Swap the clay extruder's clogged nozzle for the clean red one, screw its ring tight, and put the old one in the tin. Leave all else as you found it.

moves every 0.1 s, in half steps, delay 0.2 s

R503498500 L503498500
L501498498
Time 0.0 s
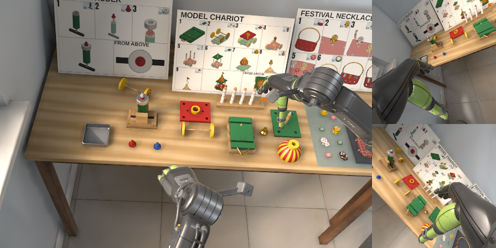C554 R573696409500600500470500595096t515488623i521606624m504606625r487607622l472604602e641688365 L515713349500600500531500405096t515512623i521394624m504394625r487393622l472396602e496681256

L498496496
L492494493501498498500
L488492490504494495500
L483492486505492494500e494512479
L477490480505492494500e494516474
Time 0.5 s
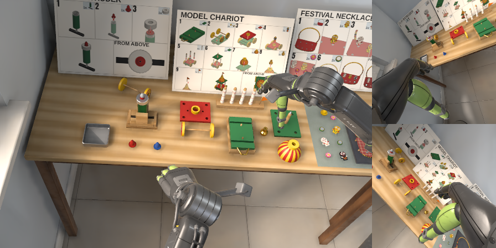C554 R573696409501600500470500595096t515488623i521606624m504606625r487607622l472604602e641688365 L514713348501600501531500405096t515512623i521394624m504394625r487393622l472396602e496682255

L473488477505492491500e491522471
L468490475508492488500e486528467
L465492473509490487500e483534464
L464494469507490485500e482540466
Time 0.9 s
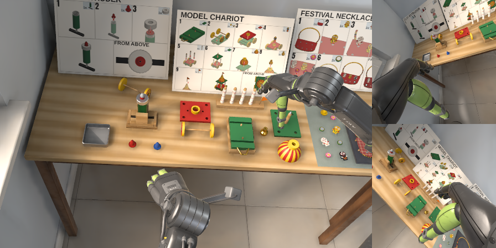C554 R573696409501600500470500595096t515488623i521606624m504606625r487607622l472604602e641688365 L508711344508600506538502407096t515512623i521394624m504394625r487393622l472396602e493688248

L465496467507490482500e481546467
L466500469508492481500e479552469
L468504470510494479500e478558470
L471510472508496478500e476562476
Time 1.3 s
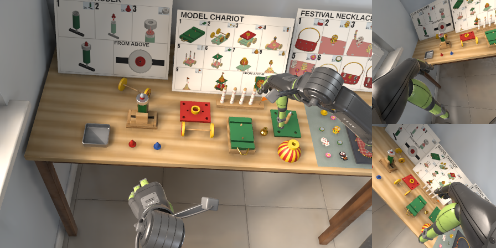C554 R573696409501600500470500595096t515488623i521606624m504606625r487607622l472604602e641688365 L500710338520597513545503411096t515512623i521394624m504394625r487393622l472396602e489698240

L476512476507498477500e475562483
L483516483508502475500e472568492
L489518488508504475500
L497518495507508477500
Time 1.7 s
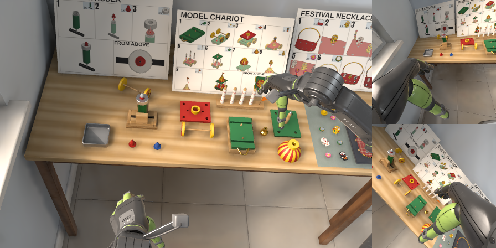C554 R573696408501600500470500595096t515488623i521606624m504606625r487607622l472604602e641688365 L494713332536591520547501412096t515512623i521394624m504394625r487393622l472396602e483712236

L505518504505512478500e471566525
L514518512504516480500e471562533
L524516518503518481500e472558542
L533510523503522484500e474548552
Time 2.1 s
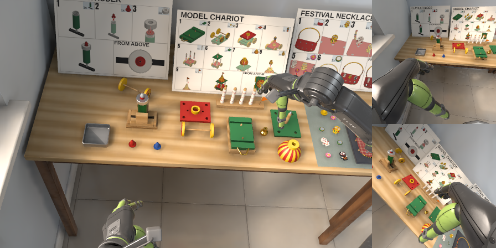C554 R573696408501600500470500595096t515488623i521606624m504606625r487607622l472604602e642688365 L495717332553582522540498408096t515512623i521394624m504394625r487393622l472396602e477727241

L541506530503526487500
Re494500500 L547502538502530491500e476534580
Re497500500 L552496550503534500500e479522598
L550490564508536509500e488506609
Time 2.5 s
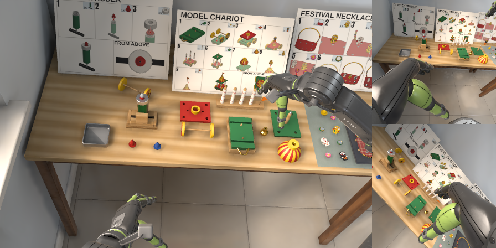C554 R573696409501600500470500595096t515488623i521606624m504606625r487607622l472604602e641689365 L502719337565575513523497403096t515512623i521394624m504394625r487393622l472396602e471736255

L545492576511536515500e497500614
L542494583513534519500e504496612
L540496585514532520500e512490608
L540498585514530520500
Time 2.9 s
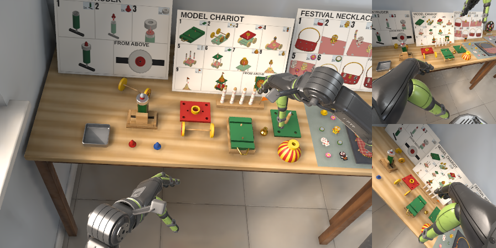C554 R573696409501600500470500596096t515488623i521606624m504606625r487607622l472604602e642689365 L512719352561579500496503400096t515512623i521394624m504394625r487393622l472396602e470736280

L543500585515528523500
L549504581515528523500
L555504577515526523500
L558504571512524523500
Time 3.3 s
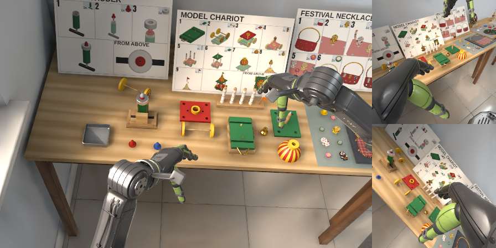C554 R573696409501600500470500596096t515488623i521606624m504606625r487607622l472604602e642688365 L521719371546588495472510405096t515512623i521394624m504394625r487393622l472396602e476733303

L560504562510524522500
L560506556510524522500
L558506550510522522500
L557506544509520521500
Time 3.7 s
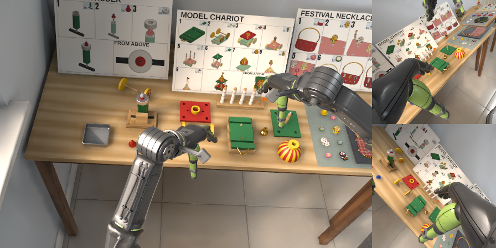C554 R573696409501600500470500595096t515488623i521606624m504606625r487607622l472604602e642688365 L532721386530595495452510413096t515512623i521394624m504394625r487393622l472396602e486729320

L555506537507518519500
L552504532507516519500
L544504525506514518500e542490534
L540504521505514515500e541494532
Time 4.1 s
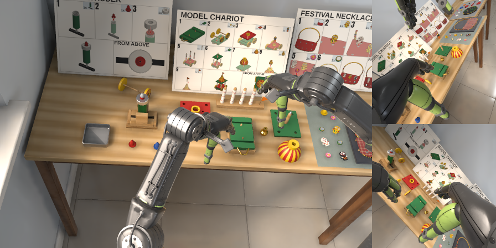C554 R573696409501600500470500595096t515488623i521606624m504606625r487607622l472604602e642688365 L543723396514599497438506422096t515512623i521394624m504394625r487393622l472396602e496725330

L534504516504512511500
L528500511503508508500
L520502507503506508500
L515500505
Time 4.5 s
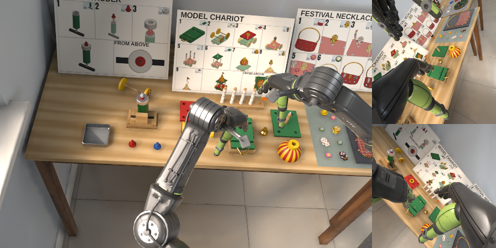C554 R573696409501600500470500595096t515488623i521606624m504606625r487607622l472604602e641688365 L551724400503600499430501428096t515512623i521394624m504394625r487393622l472396602e503723335

L506498502502502501500
L503498500
hold
hold
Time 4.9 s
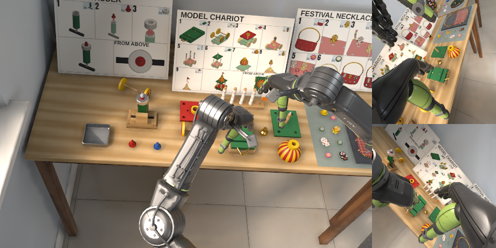C554 R573696409501600500470500595096t515488623i521606624m504606625r487607622l472604602e641688365 L553725402500600500429500430096t515512623i521394624m504394625r487393622l472396602e504723336

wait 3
L501496496
hold
L503496497
hold
hold
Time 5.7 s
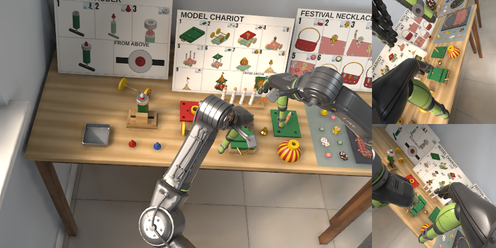C554 R573696409501600500470500595096t515488623i521606624m504606625r487607622l472604602e641688365 L553725401500600500429500430096t515512623i521394624m504394625r487393622l472396602e504723336

hold
B504501502
B513504505
B523507509
B532510512
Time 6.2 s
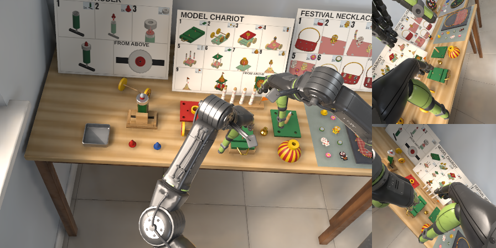C554 R572695410500600500470500595096t515488623i521606624m504606625r487607622l472604602e639688367 L552724402500600501429500430096t515512623i521394624m504394625r487393622l472396602e502723337

B540512516
B546514519
B551516521
B555518522
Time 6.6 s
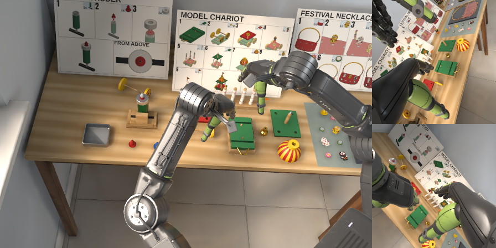C554 R555696423500600500465500594096t515488623i521606624m504606625r487607622l472604602e625688383 L536725415500600500432500426096t515512623i521394624m504394625r487393622l472396602e490723347

B558519523
B558518523
B556518523
B554517522
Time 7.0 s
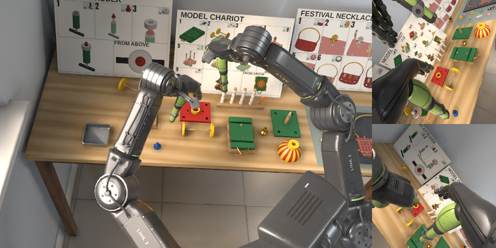C554 R530696441501600500459500591096t515488623i521606624m504606625r487607622l472604602e603688405 L511725431500600500438500422096t515512623i521394624m504394625r487393622l472396602e470723360

B550516520
B544513517
B536511514
B528509512
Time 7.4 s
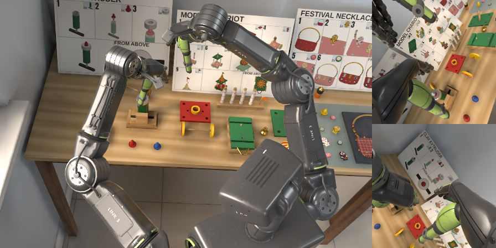C554 R506696454501600500454500589096t515488623i521606624m504606625r487607622l472604602e582688423 L488725443501600500442500418096t515512623i521394624m504394625r487393622l472396602e452723370

B519506508
B509502504
hold
hold
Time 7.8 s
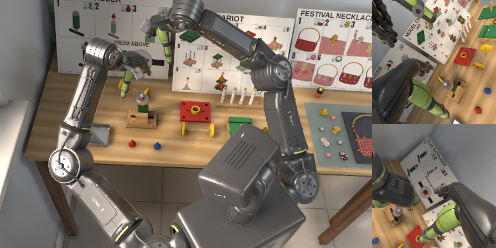C554 R497696459501600500451500587096t515488623i521606624m504606625r487607622l472604602e574688431 L479725448501600500445500417096t515512623i521394624m504394625r487393622l472396602e445723373

hold
hold
hold
hold
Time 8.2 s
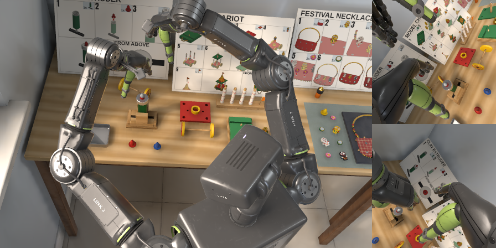C554 R498696459500600500451500587096t515488623i521606624m504606625r487607622l472604602e573688430 L480724447500600500445500417096t515512623i521394624m504394625r487393622l472396602e445723374

hold
hold
hold
Li501500500r500513502l500503502
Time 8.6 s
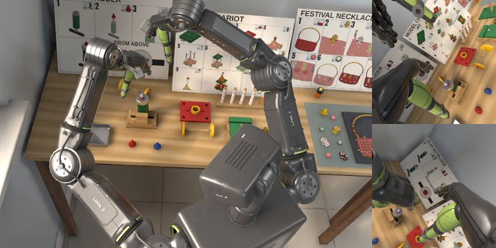C554 R498696459501600500451500587096t515488623i521606624m504606625r487607622l472604602e573688431 L479725448500600500445500417096t515512623i521394624m504394625r487393622l472396602e445723374

Li502500500m501500500r501546492l502524507
Li502500500m502500500r502561468l506556494
L502498499r502549450l507560465
Lr502521458l504537454
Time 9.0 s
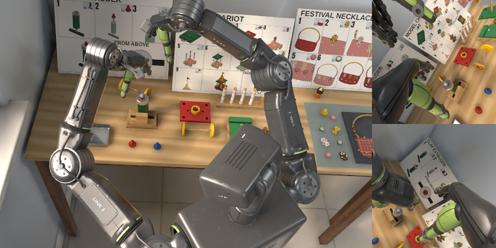C554 R498696459500600500451500587096t515488623i521606624m504606625r487607622l472604602e573688431 L479725448500600500445500417096t515512623i523395624m505394625r488440612l474425609e445723374

R502498499 Ll501508467
Ll500499486
Lr500499495l501499495
Rm500497500
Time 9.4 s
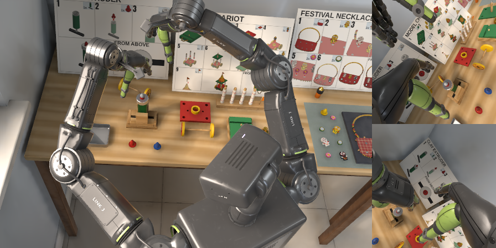C554 R497696459500600500451500587096t515488623i521606624m504606625r487607622l472604602e573688431 L479725448500600500445500417096t515512623i523394624m506394625r490461570l478461562e445723374

Ri498500500m500480498r500487501l500497502
Ri496500500m501453483r500460494l502476507
Ri495500500m502445459r502439468l506444494
Rm502462454r503450451l507440465
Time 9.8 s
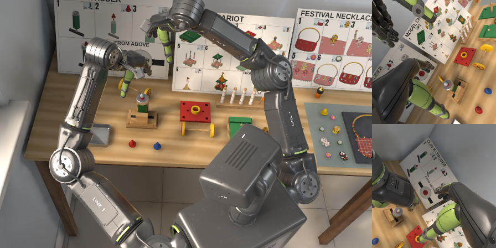C554 R497696459500600500451500587090t515488623i519606624m504582622r487589622l472597606e573688431 L479725448500600500445500417096t515512623i523394624m506394625r490460567l479461560e445723374

Ri498500500m501485468r502476457l504463454
Rr501495479l501492468
Rl500501486
Rt500502501i500498501r500501495l501501494 Lt500498501i500503501m500502500
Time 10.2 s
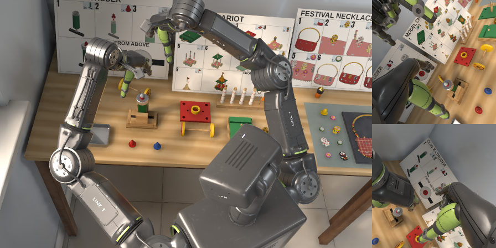C554 R497696459501600500451500587071t515488623i516605624m506543575r490539572l478538565e573688431 L479725448500600500445500417096t515512623i523394624m506394625r490460567l479461560e445723374

R510506497500498500500t500512501i500489501r500501495 L503500500500504500500t500488501i500515501m500512500
R522516499500496500500i500489501 L504502502500510500500t500489501
R540530500500494500500t500513501i500487500 L505504504500518500500t500487501i501511500m500512500
R554542499500492500500i500488500 L505508506500526500500t500488500i501510500m500512500
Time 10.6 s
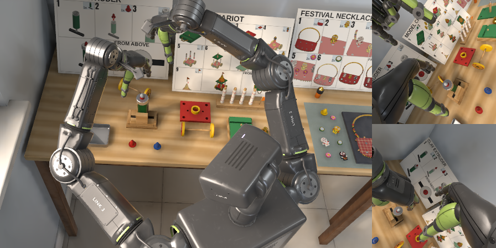C554 R499698459501600500450500587058t515496625i516595625m506543575r490540566l479539559e576689433 L479725448501600500442500419082t515503624i523408626m506404625r490460567l479461560e446723374

R567552499498488501500t500506498i500487500 L506510508500532500500t500488500i500511500m500512500
R574558498498486501500t500509499i500487500 L507510510501534502500t500493500i500504500m500507500
R576560497500488500500t500511500i500488500 L507510510501534502500t500489499i499505499m500506499r500500498l500500498
R575562496499488498500t500512500i500495500 L506510508500536500500t500497500i500502500m500504500r500500499l500500499
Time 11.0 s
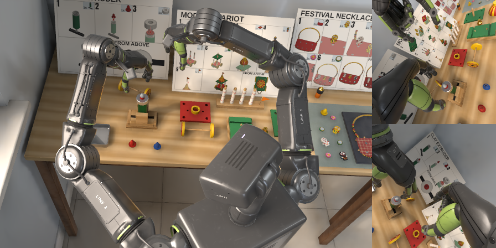C554 R513709459500600501443499582039t515507624i516580625m506543575r490540566l479539559e594697442 L480727450500600500425500434057t515490625i524419626m506417625r490460567l479461560e449724378

R573562497499486498500t500510500i500495500 L506510508500536500500t500498500m500502500
R572560498498486501500t500499500 L506512508500534500500m500501500r500500501l500500501e530484520
R570556497498488501500t501509498i501485497m501500498r500500498l500500499 L504512509500536500500e535476516
R566552497499488498500t500503500i499499500m500501500r500501500l500500501 L504510509501536502500
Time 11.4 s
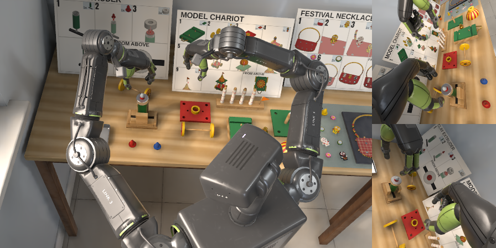C554 R528723459499600501436499576024t515518624i516572625m506543575r490540566l479539559e613708446 L482730452500600500410500456050t515486624i524420626m506420625r490460566l479461559e455722383

R550542497499490498500t500504500r500500501l500500501 L506514508503534500500
R536530498500494500500t499500501m500500501r500500501 L505522506500530500500
R519514498 L501530504500522500500
R506504498 L500534500501510502500
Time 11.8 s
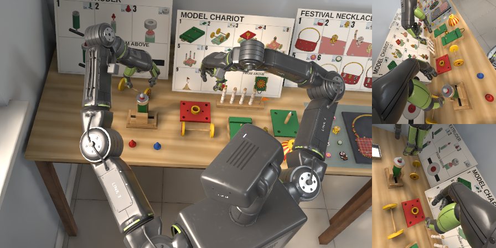C554 R540733459499600500430499572020t515522624i515571625m506544574r490540566l479539560e626717445 L483734455500600500402500480050t515486625i524420626m506420625r490460566l479461560e465718388

L498526497500504500500
hold
hold
hold
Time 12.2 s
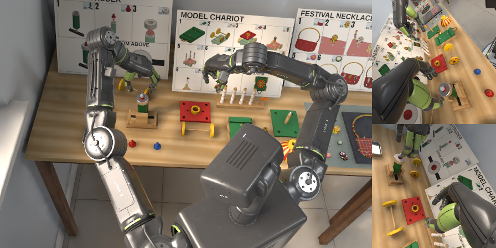C554 R541734459500600500430500572020t515522624i515571625m506543574r490540566l479539560e627717445 L483739455500600499401500485050t515486625i524420626m506420625r490460566l479461560e465721388

L500498497
hold
R498496497
R498494494 L496500495
hold
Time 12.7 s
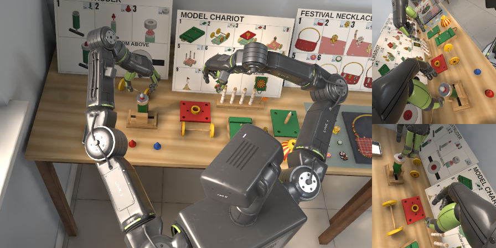C554 R541733459500600500430500572020t515522624i515571625m506543574r490540566l479539560e627717445 L483739455500600499401500485050t515486625i524420626m506420625r490460566l479461560e465721388

L498498497
hold
hold
L500510497t500499500i500501500
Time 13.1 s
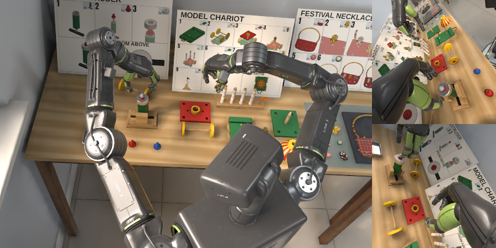C554 R541733459500600500430500572020t515522624i515571625m506543574r490540566l479539560e627717445 L483740455500600499401500485050t515486625i524420626m506420625r490460566l479461560e465721388

L502524499t500489499i500505500m500504500r500500499l500500499
L501540502t500497500i500504500l501500500
L501550502t501488498i499507499m500506499l500500499
L502546499t500503500i500500499m501501500l500500501
